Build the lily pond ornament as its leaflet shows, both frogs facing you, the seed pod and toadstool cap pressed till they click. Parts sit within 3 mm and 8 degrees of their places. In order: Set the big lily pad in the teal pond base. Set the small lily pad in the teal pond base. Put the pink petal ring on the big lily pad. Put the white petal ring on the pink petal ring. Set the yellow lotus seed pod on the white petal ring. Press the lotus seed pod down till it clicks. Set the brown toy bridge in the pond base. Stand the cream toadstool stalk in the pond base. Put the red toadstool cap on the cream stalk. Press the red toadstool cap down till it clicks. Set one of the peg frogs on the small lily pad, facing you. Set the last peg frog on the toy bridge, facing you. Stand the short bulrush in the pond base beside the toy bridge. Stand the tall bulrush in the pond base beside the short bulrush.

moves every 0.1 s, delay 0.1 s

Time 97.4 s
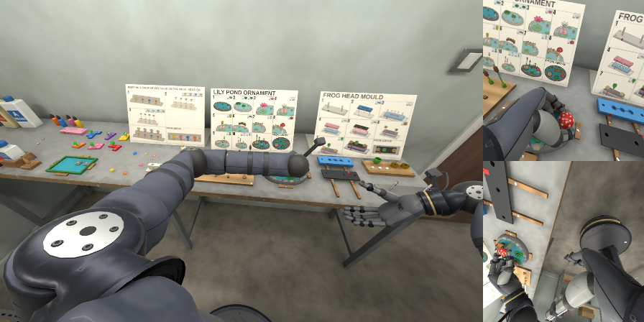C542 R584604327408504538500599489096t515488623i521606624m504606625r487607622l472604602e613595234 L562621380564574523540494409020t516478624i515430625m507456565r490458558l478459552e461584345 E535542

Lt500504500i500496500
Lt500505500i500494500m500500502r500500502l500500502
Lt500503500i500496500m500501505r500500503l500500503
Lt499501500m500501507r500500504l500500503
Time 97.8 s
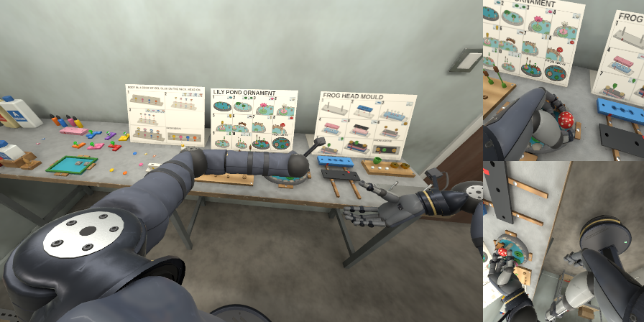C542 R584604327408504538500599489096t515488623i521606624m504606625r487607622l472604602e613595234 L562621380564574523540494409027t516482624i515425626m507456566r490458559l478459553e461584345 E535542

Lm500500506r500500503l501502505
Lm499500504l501502503
Lr500500502l501501503
Lm500500502r500500502
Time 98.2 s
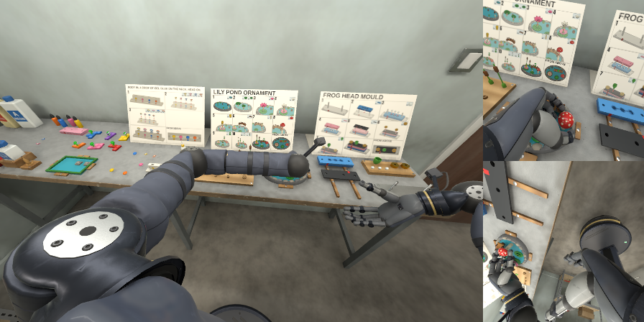C542 R584604327408504538500599489096t515488623i521606624m504606625r487607622l472604602e613595234 L562621380564574523540494409027t515483624i515424625m506457573r490458563l479461558e461584345 E535542

L500496500m500500501e500494502
L500490500r500501501
L500486501500500501500r500501501
L499485501499500502500
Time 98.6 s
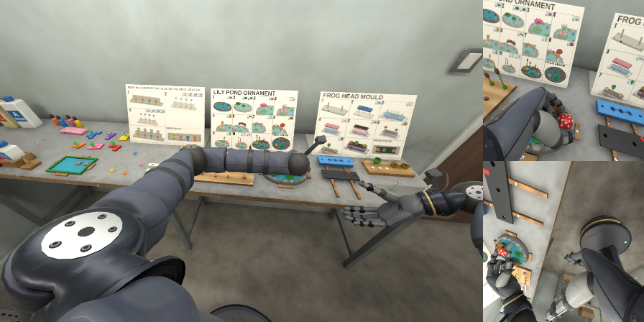C542 R584604327408504538500599489096t515488623i521606624m504606625r487607622l472604602e613595234 L562617380563574523540494409027t515483624i515424625m506457574r490459565l479461559e462582346 E535542

L499488502498501504500r500501501
L499494504497501506500
L500497504497500508500
L500499504497500508500
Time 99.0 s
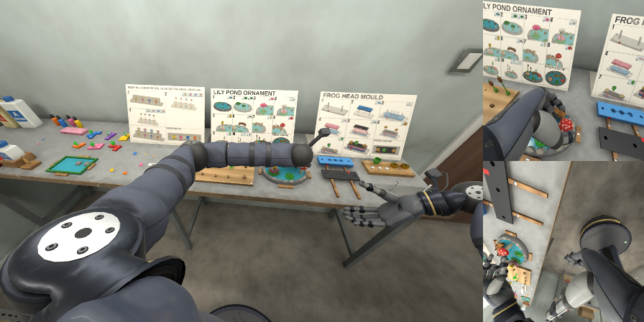C542 R584604327408504538500599489096t515488623i521606624m504606625r487607622l472604602e613595234 L561614381557580520540494409027t515483624i515424625m506457574r490460566l479461559e464579347 E535542

L500499504497501508500
L499499505497501508500
L499499505497500508500
L500498504497500508500
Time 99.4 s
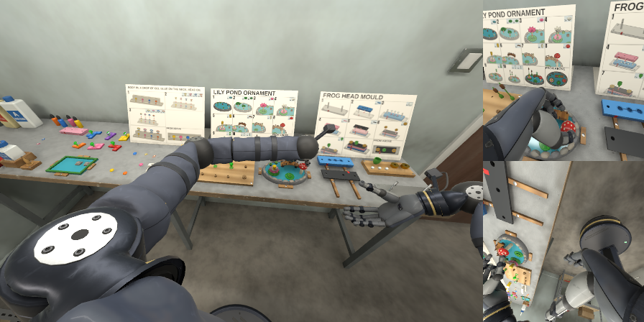C542 R584604327408504538500599489096t515488623i521606624m504606625r487607622l472604602e613595234 L561614383547587516540495409027t515483624i515424625m506457574r490460566l479461559e468576347 E535542

L499499504497501508500
L499499504496501508500
L499499505497500508500
L499499505497500508500
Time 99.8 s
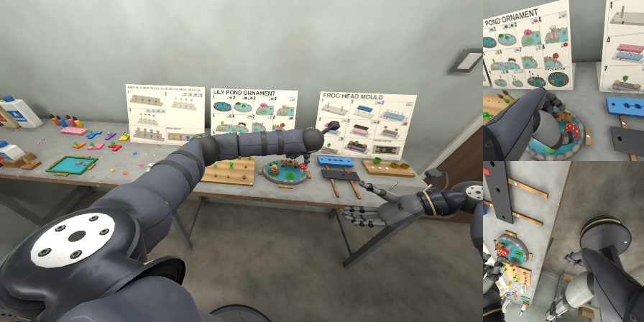C542 R584604327408504538500599489096t515488623i521606624m504606625r487607622l472604602e613595234 L560614385537592511540495409027t515483624i515424625m506457574r490460566l479461559e472573347 E535542

L500500503497501508500
L500499503497501508500e512491499
L500500502497500506500
L499502503498500504500
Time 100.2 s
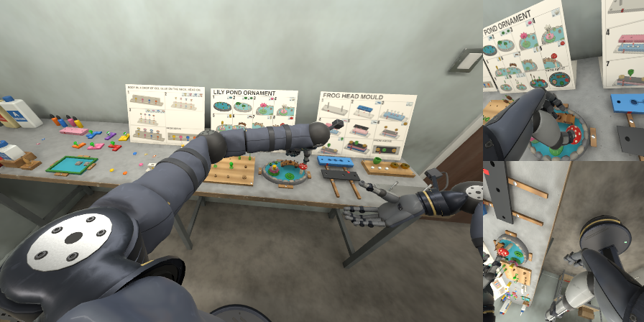C542 R584604327408504538500599489096t515488623i521606624m504606625r487607622l472604602e613595234 L560614386526596506540495408027t515483624i515424625m506457574r490460566l479461559e477570346 E535542

L499505502499500502500
L500507501500500501500
L500508500
L500511500
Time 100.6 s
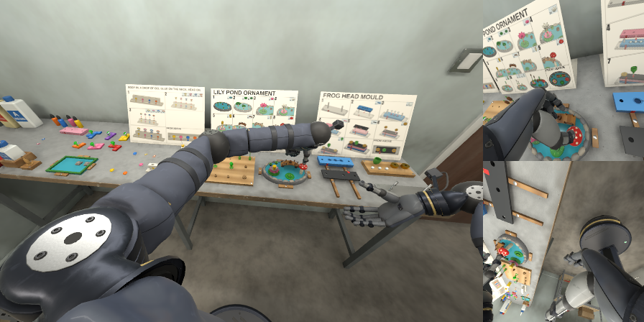C541 R584604327408504538500599489096t515488623i521606624m504606625r487607622l472604602e613595235 L560616387525597505540495408028t515483624i515424625m506457574r490460566l479461559e478571346 E535542

L499512501
L500512501
L500509502
L500505501t500497500
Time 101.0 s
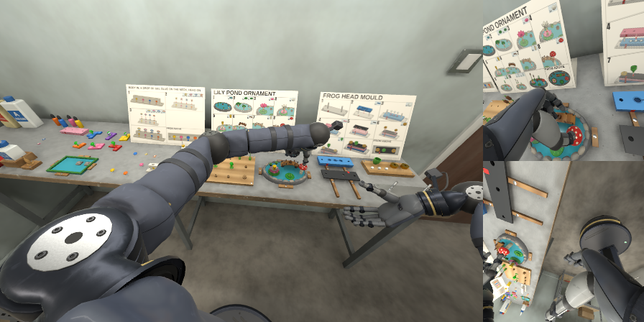C541 R584604328408504538500599489096t515488623i521606624m504606625r487607622l472604602e613595235 L560616387525597504540494408029t515485624i515424625m506457574r490460566l479461559e478571347 E535542

L500500501
L500493501t500497500
L500490501t500497500
L500492500t500499500
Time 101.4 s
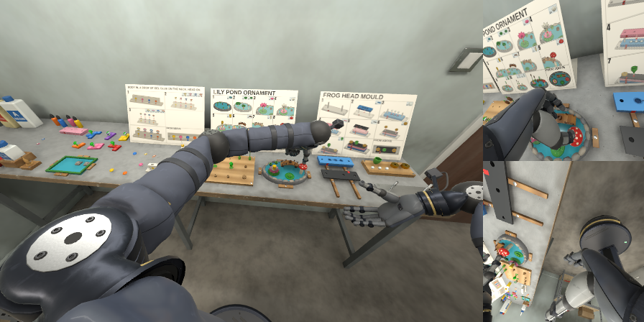C542 R584604327408504538500599489096t515488623i521606624m504606625r487607622l472604602e613595234 L559614387524597505540494409027t515482624i515424625m506457574r490460566l479461559e478570346 E535542

Lt500501500
Lt500501500
hold
hold
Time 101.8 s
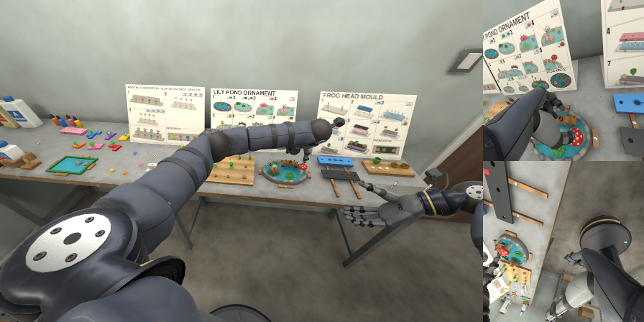C542 R584604327408504538500599489096t515488623i521606624m504606625r487607622l472604602e613595234 L559613387524597505540495409027t515483624i515424625m506457574r490460566l479461559e478570346 E535542

hold
L493499500501503500500
L486498500502507500500
L482498501504511500500e468498507
L482499501505515499500e465497507
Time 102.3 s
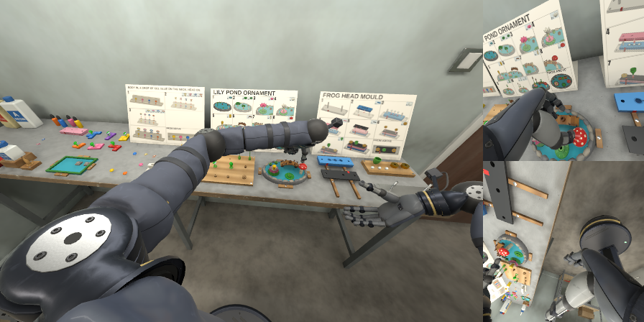C542 R584604327408504538500599489096t515488623i521606624m504606625r487607622l472604602e613595234 L556613387525597506533497406027t515483624i515424625m506457574r490460566l479461559e470570348 E535542

L482499501506517499500
L482500500506517499500
L482499500505517499500
L482499501505517499500
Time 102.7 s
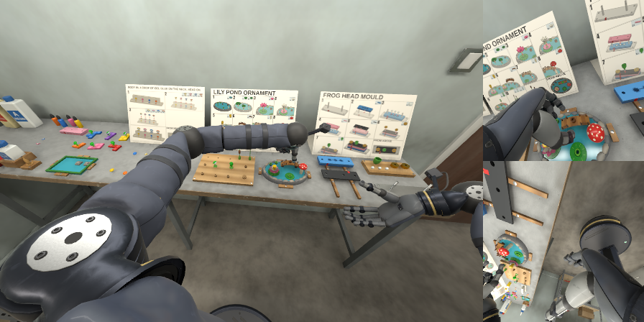C542 R584604327408504538500599489096t515488623i521606624m504606625r487607622l472604602e613595234 L548612387527596508509506401027t515483624i515424625m506457574r490460566l479461559e454569349 E535542

L482500501506517499500
L482501500506518500500
L483500500506518500500
L483500501506517499500
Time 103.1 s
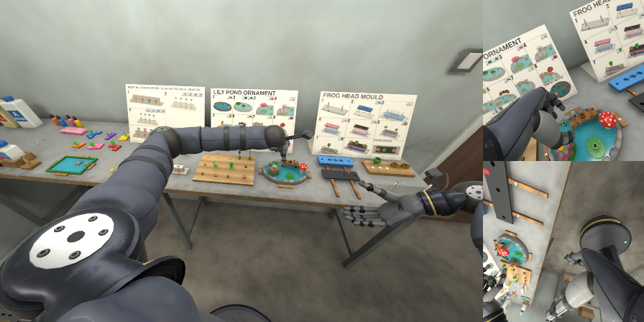C542 R584604327408504538500599489096t515488623i521606624m504606625r487607622l472604602e613595234 L540612387530595509483514402027t515483624i515424625m506457574r490460566l479461559e439569348 E535542

L482500500506517499500e467494493
L481500500505517499500e468492492
L482500501505517499500
L482501501506518499500
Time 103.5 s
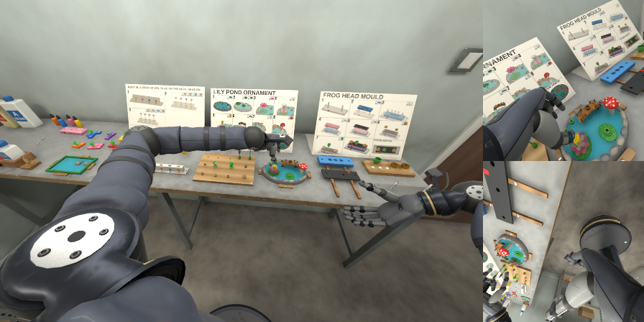C542 R584604327408504538500599489096t515488623i521606624m504606625r487607622l472604602e613595234 L533612388533594509459523412027t515483624i515424625m506457574r490460566l479461559e426567344 E535542

L482501501506518499500
L482500501505517499500
L483500501505517499500
L483500500506517499500
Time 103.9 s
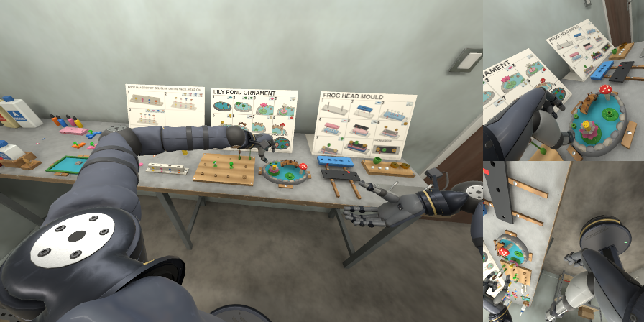C542 R584604327408504538500599489096t515488623i521606624m504606625r487607622l472604602e613595234 L525613388536593508438530428027t515483624i515424625m506457574r490460566l479461559e416564340 E535542

L484500500506516499500
L484501501505515500500
L485501502505514500500
L486500502504513500500
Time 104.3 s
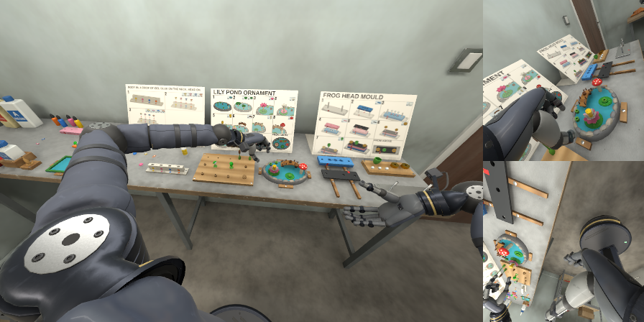C542 R584604327408504538500599489096t515488623i521606624m504606625r487607622l472604602e613595234 L518613388539592507424536447027t515483624i515424625m506457574r490460566l479461559e411560338 E535542

L487500500504514500500
L486501500505515499500
L484501500506517499500
L483500500506518499500
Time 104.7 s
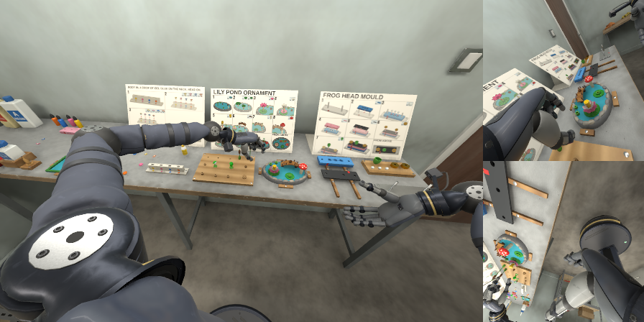C542 R584604327408504538500599489096t515488623i521606624m504606625r487607622l472604602e613595234 L512613389540591505415540466027t515483624i515424625m506457574r490460566l479461559e408564335 E535542

L483500500506518499500
L483501501506518499500
L483501501506518499500
L483501501506518499500
